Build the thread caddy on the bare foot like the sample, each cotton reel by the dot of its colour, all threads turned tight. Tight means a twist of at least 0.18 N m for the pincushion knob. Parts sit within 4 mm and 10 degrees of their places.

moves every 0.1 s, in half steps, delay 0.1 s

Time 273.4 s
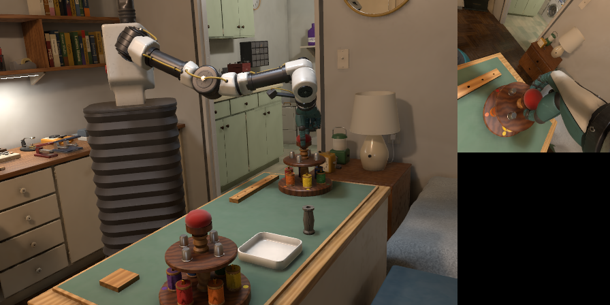C514 R556579585500600500524500597044t515516624i524575626m507575626r490540566l479539559e480528588

Rt503528493i499487497m499488496r500500497l501500497
Rt503530493i499485497m499486496
R497502497498512501500t503530492i499483496m500484495r500500497l501501497
R495502497498532501500r500500497
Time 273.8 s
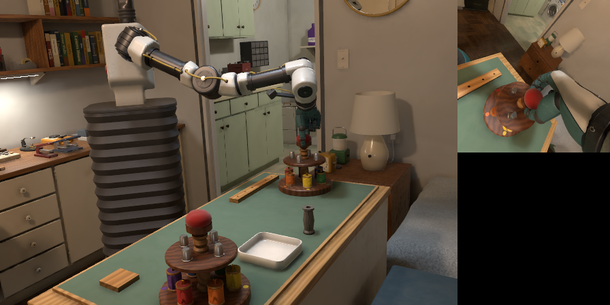C514 R556580585500600500527500596041t514518624i524575625m506575625r490540563l479539556e479529588

R495504497500552500500l500500498
R494504495499572498500t504530492r500500497l500500498
R495504497500586500500
R495504497500596500500i497484497r500501497l500501498
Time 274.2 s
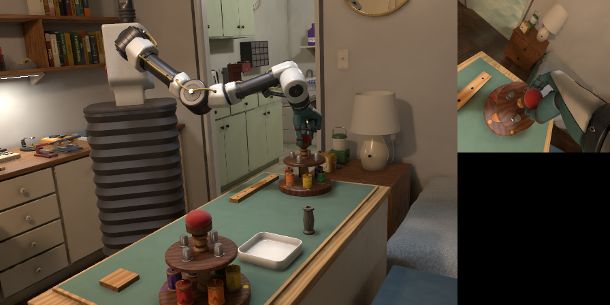C514 R556580585500600499565501576041t514518624i525575625m506575625r490540559l479540554e465543581

R495504497502602499500
R495504497499608498500
R495504497499610498500t506530492r499501498l500501498
R495504497500614500500
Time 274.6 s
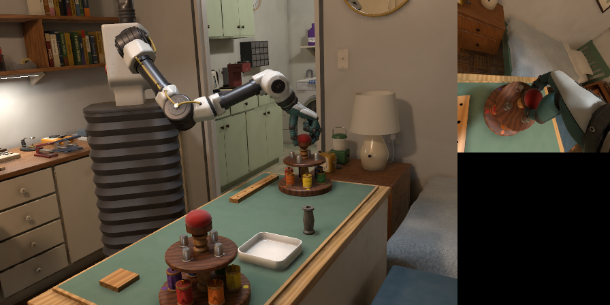C514 R556580585500600500598500518041t514519624i524575625m506575625r490541557l479541552e454553583

R495504497500618500500
R496504499500622500500i498483496r500502499
R496504499498622501500
R496504501498622501500
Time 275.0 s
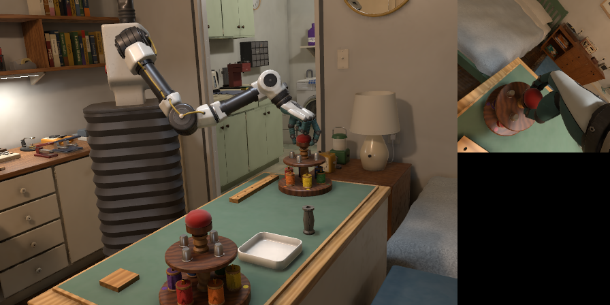C514 R556580585500600501582500442041t516519624i523576625m506575625r490543556l478542551e458559600

R498504501499622502500
R498504501499620502500t501521495i499488498m500489497
R498502501498614501500t500506499i500497499m500497499
R498502499498606501500t500499500i500502500m500501500
